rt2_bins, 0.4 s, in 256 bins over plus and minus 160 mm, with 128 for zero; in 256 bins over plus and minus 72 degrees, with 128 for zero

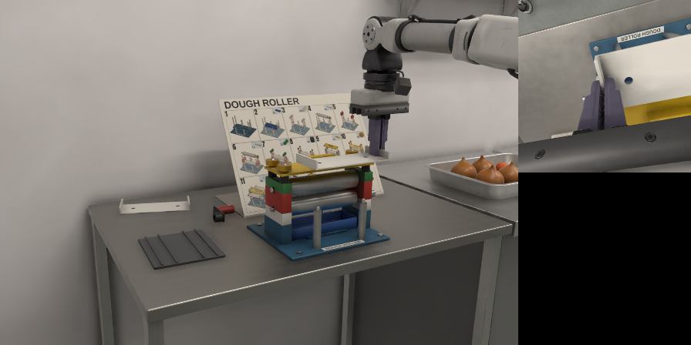R 671 95 195, 0 0 -100, 65 76 0, 3. Base. Camera 507 1091 400, 38 -89 -25, -92 -39 0

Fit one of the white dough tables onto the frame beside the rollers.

0 126 129 112 128 128 128 255 128 128 128
